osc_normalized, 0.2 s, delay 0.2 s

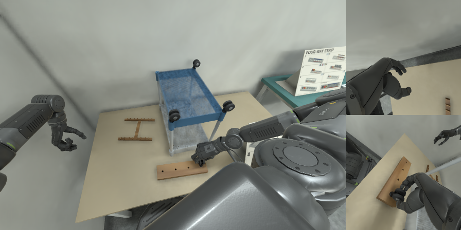R 199 -311 70, 8 -4 -100, 40 91 0, 35, tips 15 23 124, 23 72 125, 6 73 125, -10 40 65, -21 39 59. L 563 187 170, -19 -42 -89, 17 -90 39, 44, tips 15 -17 125, 24 -76 126, 6 -76 125, -10 -40 66, -21 -39 59. Base. Head -32 48. Camera 63 -44 715, 56 -35 -75, -53 -85 0

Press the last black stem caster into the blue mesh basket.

[-0.001, 0.000, -0.007, 0.000, 0.000, 0.000, 0.24, 0.000, -0.012, 0.000, 0.000, 0.011, 0.001, 0.000, 0.008, 0.007, 0.000, 0.000, 0.000, 0.000, 0.000, 0.000, -0.002, 0.001, 0.001, 0.000, 0.000, 0.000, 0.08, 0.000, 0.000, 0.000, 0.000, 0.000, 0.000, 0.000, 0.000, 0.000, 0.000, 0.000, 0.000, 0.000, 0.000, 0.000, 0.000, 0.000, 0.000, 0.000, 0.000]
